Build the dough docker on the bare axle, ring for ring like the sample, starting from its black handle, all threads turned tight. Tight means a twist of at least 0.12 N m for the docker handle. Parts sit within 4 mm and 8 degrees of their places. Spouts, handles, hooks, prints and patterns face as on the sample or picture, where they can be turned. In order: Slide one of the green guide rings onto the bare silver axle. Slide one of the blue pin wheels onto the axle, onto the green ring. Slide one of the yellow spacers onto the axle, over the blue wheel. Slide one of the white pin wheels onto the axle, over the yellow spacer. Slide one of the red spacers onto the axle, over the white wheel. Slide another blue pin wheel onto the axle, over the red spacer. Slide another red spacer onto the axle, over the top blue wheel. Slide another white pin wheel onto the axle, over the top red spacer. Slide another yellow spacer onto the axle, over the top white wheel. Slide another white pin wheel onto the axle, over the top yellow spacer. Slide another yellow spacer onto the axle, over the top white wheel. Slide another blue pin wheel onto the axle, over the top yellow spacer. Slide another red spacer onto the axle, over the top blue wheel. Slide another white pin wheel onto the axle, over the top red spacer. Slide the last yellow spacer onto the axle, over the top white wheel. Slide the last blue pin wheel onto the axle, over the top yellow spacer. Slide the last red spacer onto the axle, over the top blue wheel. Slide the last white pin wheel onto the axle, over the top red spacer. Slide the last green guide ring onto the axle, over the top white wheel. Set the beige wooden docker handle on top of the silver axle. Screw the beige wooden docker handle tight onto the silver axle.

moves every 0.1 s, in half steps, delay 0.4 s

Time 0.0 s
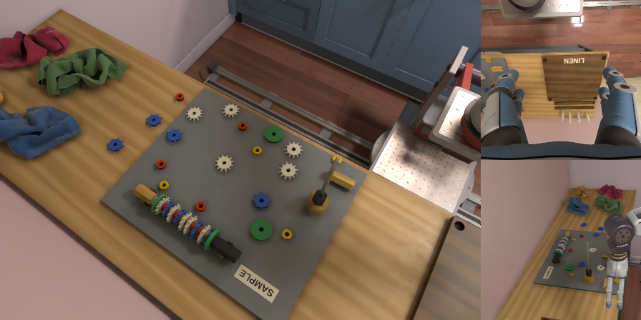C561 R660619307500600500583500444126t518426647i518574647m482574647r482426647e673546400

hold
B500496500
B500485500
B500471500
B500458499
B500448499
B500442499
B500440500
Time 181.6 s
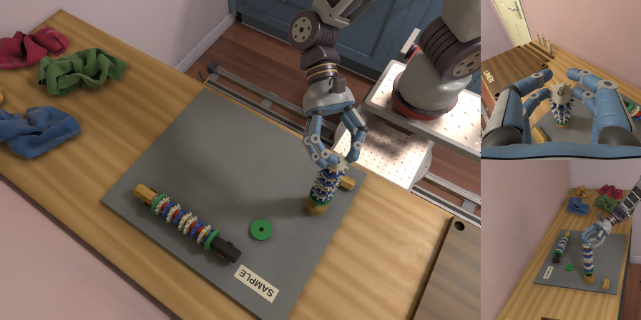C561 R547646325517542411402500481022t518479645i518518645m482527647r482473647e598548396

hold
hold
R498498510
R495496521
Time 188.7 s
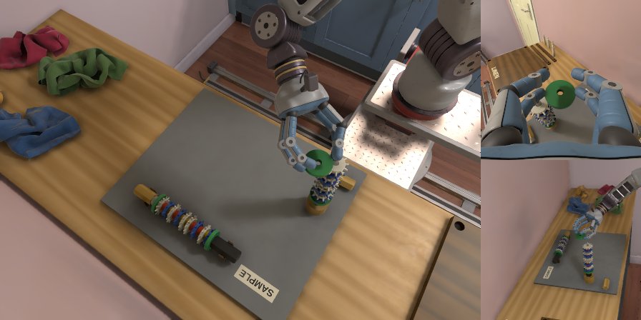C561 R538635321530542414406500467031t518476646i518524646m482532647r482465647e589551393

hold
R500502500
hold
hold
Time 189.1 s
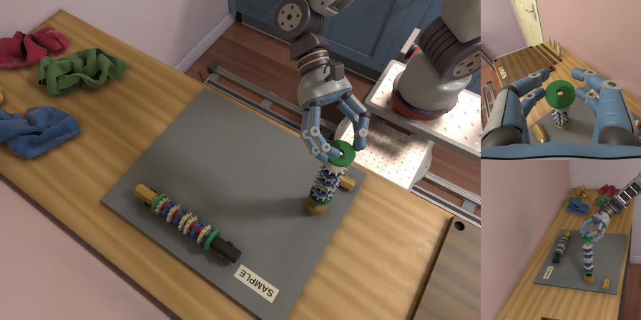C561 R547636325530542414406500467031t518476646i518524646m482532647r482465647e598548396

hold
R498506500
R498514500
R498520500
R500524502
R500524502
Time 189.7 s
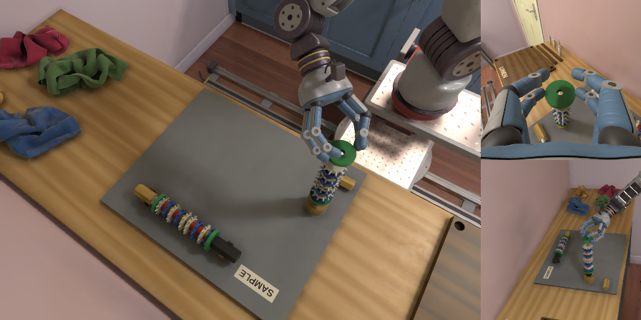C561 R547636325530542414406500467031t518476646i518524645m482532647r482465647e598548396

R500522500
R500520500t500496500i500504500m500496499r500505499
R500516500t500490501i500511501m500503500r500499500
Rt500485501i500515501m500507500r500496500
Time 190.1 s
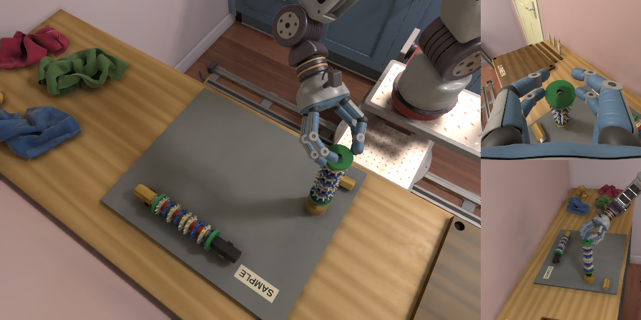C561 R547641325530542414406500467031t518476646i518524646m482532647r482465647e595549396

Ri500513501m500507500r500495500
Rt500493500m500506500
Rm500503500
Rr500499500
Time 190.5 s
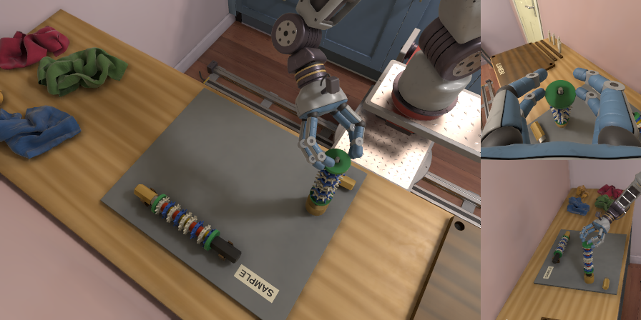C561 R547645325530542414406500467043t518470646i518529646m482534647r482464647e592550395

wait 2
R497494505
R495486511
R493472521
R491460531
R491450531
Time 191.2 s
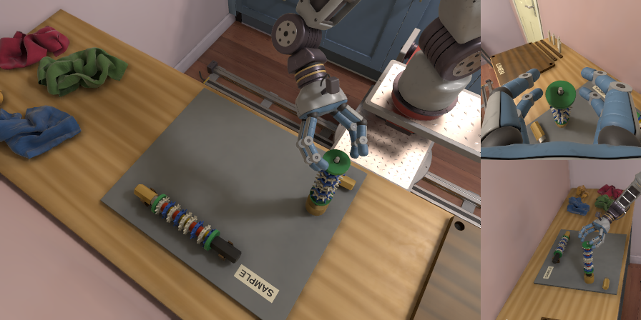C561 R547644325530542415406500467063t518460647i518540647m482540647r482460647e592550395

R492450525
R494462515
R498478508
R500488502
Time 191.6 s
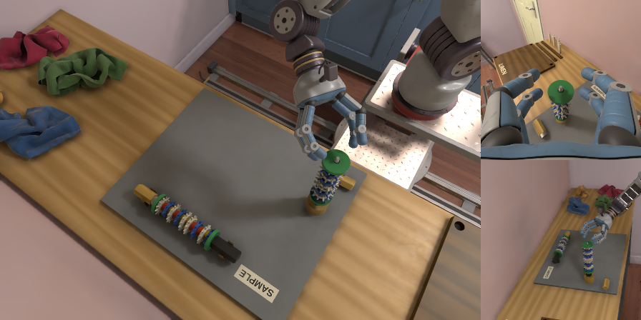C561 R545639329530542414406500467063t518460647i518540647m482540647r482460647e596549397

hold
hold
hold
B500504500
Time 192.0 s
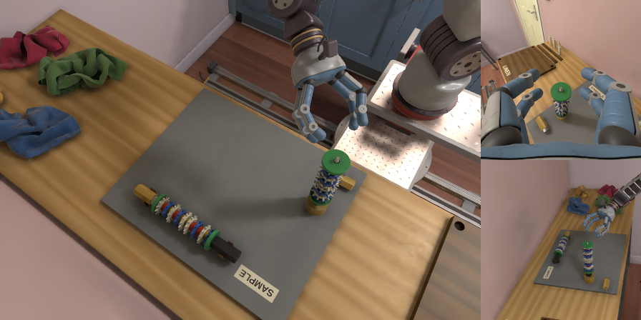C561 R544630333530542414406500467063t518460647i518540647m482540647r482460647e601547399

B500513500
B500525500
B500538500
B500548500
B500556499
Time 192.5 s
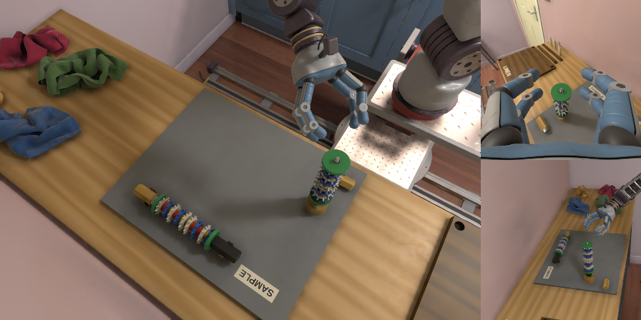C561 R544630333530542414406500467063t518460647i518540647m482540647r482460647e601547399

B500561499
B499563499
B499562500
B500557500
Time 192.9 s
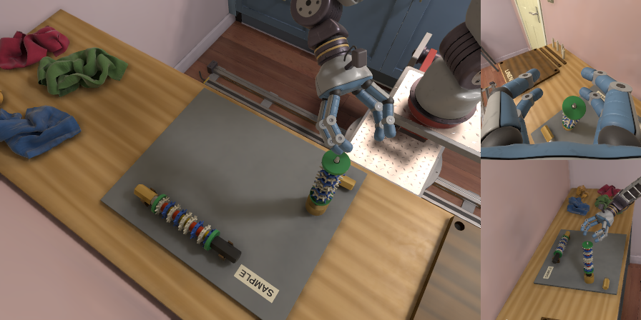C561 R557630324530542414406500467063t518460647i518540647m482540647r482460647e613547390

B500550500
B500541499
B500530499
B500517500
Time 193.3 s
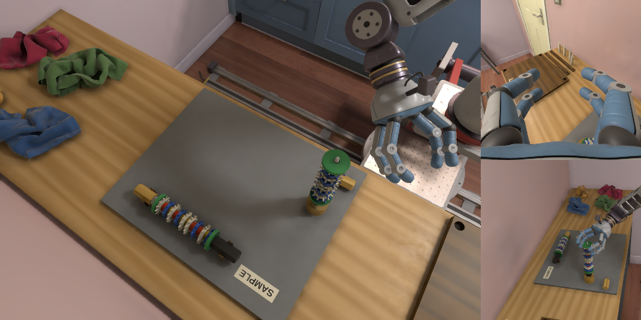C561 R579630310530542414406500467063t518460647i518540647m482540647r482460647e636547375

hold
hold
hold
hold
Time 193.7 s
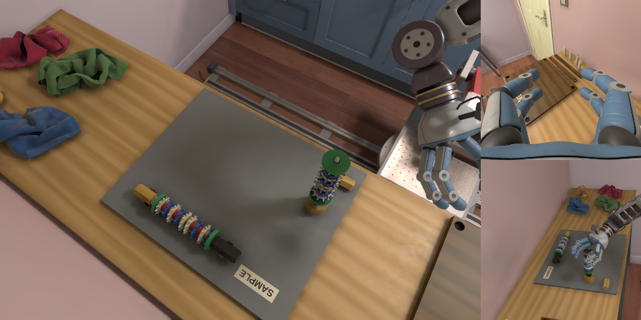C561 R594630299530542414406500467063t518460647i518540647m482540647r482460647e651547365

hold
R497506505501500504500t500503500i500497500m500497500r500503500
R495516511503502511500t500505500i500495500m500495500r500505500
R490530522505502522500t500505500
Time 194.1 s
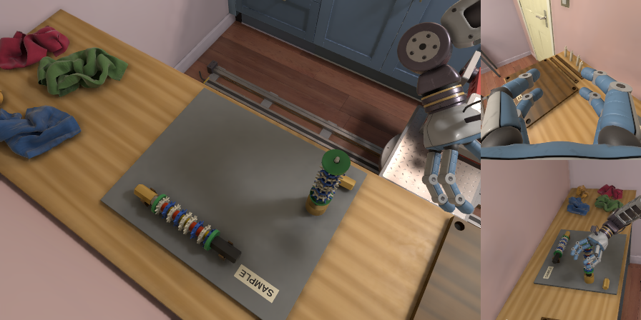C561 R595630298530542414406500467063t518460647i518540647m482540647r482460647e652547364

R484542531509502531500t500505500i500495500m500495500r500505500
R478556540515504539500t500505500i500495500m500495500r500505500
R477566546518502544500t500501500i500499500m500499500r500502500
R474572549522500544500t500505499i500493499m500493499r500507499
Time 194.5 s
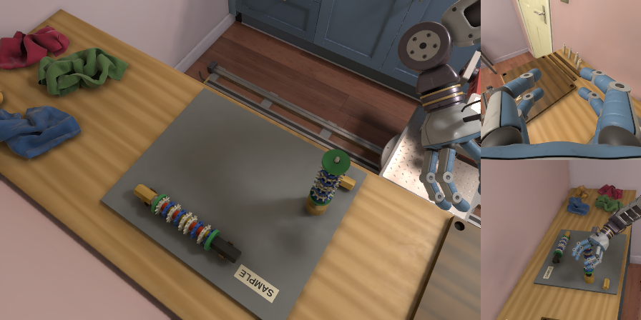C561 R594632300526545415405495468057t518464647i518537647m482537647r482463647e652547364

R471574551525498541500t500502500i500498500m500498500r500502500
R471574551529496540500t500504499i500495499m500495499r500505499
R469578552532494537500t500500501i500500501m500500501r500499500
R469578552533490533500r500499500
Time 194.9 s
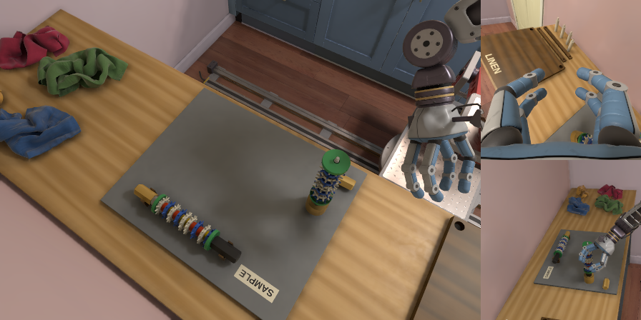C561 R589646309510559420410471467049t518468647i518533647m482533647r482467647e654547366

R466578554534488529500t500499500i500501500m500501500r500499500
R466578554537488525500
R466580554538488520500
R466578554537486515500
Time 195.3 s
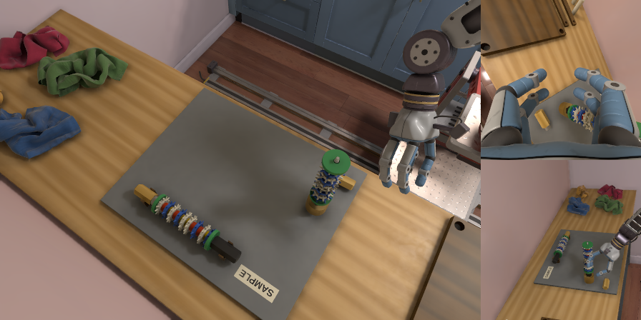C561 R582663321494576435423455455042t518471647i518529647m482529647r482471646e653547367

R465576553536484511500
R468568548532484506500
R474556539526486502500
R483538529518490502500
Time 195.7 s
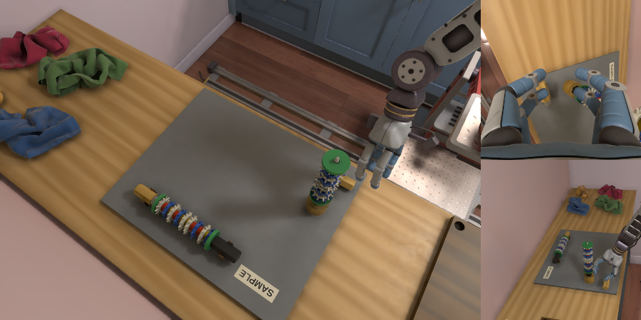C561 R574683335485590459439459433043t518470646i518530646m482530646r482470646e641551366

R490524516512494501500
R494512509
hold
hold
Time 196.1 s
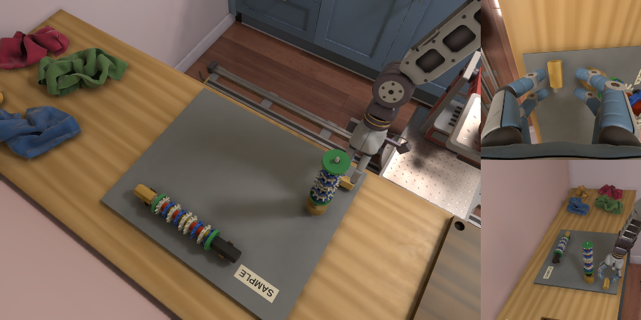C561 R568694344486595474447470420043t518470646i518530646m482530646r482470646e631555365

hold
hold
hold
hold
R500500502
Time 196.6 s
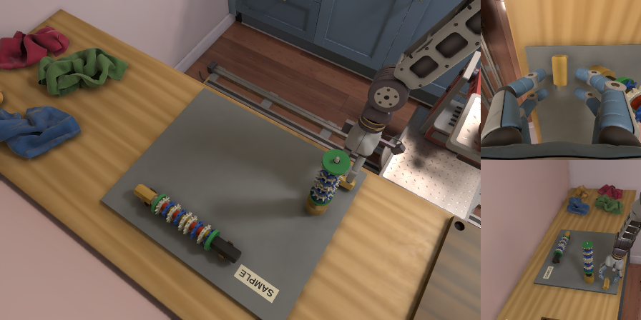C561 R567697346486596477449473418043t518470646i518530646m482530646r482470646e628557364

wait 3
R501510496
R499522494
R498536489
R497542487t500501500i500499500m500499500r500501500
R497536489t500505500i500495500m500495500r500505500
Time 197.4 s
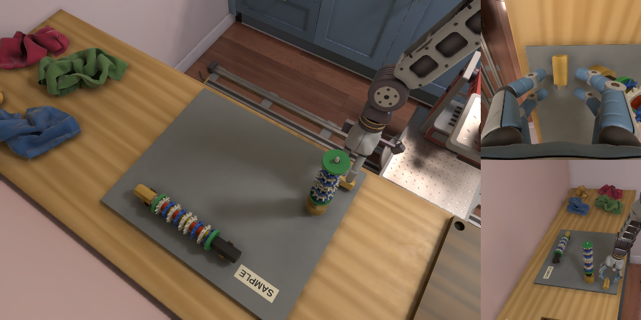C561 R567697346486596477449473419043t518470646i518530646m482530646r482470646e627557364

R495524495t500508500i500492500m500492500r500508500
R497512497t500510500i500489500m500489500r500511500
Rt500511500i500489500m500489500r500511500
Rt500503499i500496499m500496499r500504499
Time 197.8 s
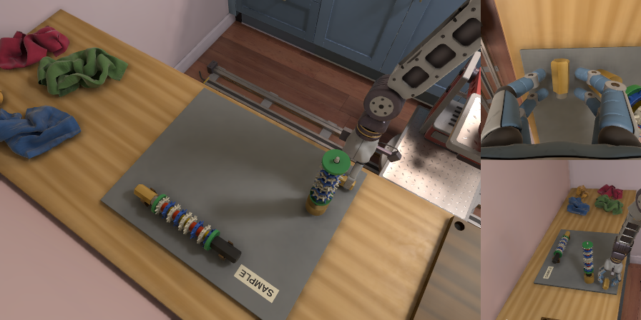C561 R567704344486596477449473418043t518470646i518530646m482530646r482470646e622561363

Rt500506497i500489496m500490496r500510496
Rt500511495i500481492m500482492r500517493
Rt500512495m500482493r500518493
hold
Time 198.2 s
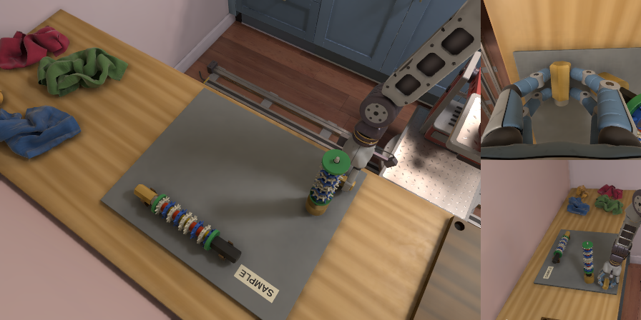C561 R566707343486596477449473418026t518479647i518522647m482522647r482478647e619563362

hold
Rt500511496
hold
hold
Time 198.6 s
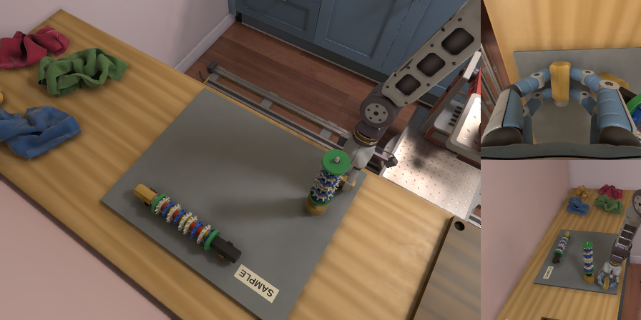C561 R566707343486596477449473418024t518480646i518520646m482520646r482480646e619563362

hold
R500496500
R500486500
R500474500
R500452500496502501500
R498430500489506502500
R497416497477510503500
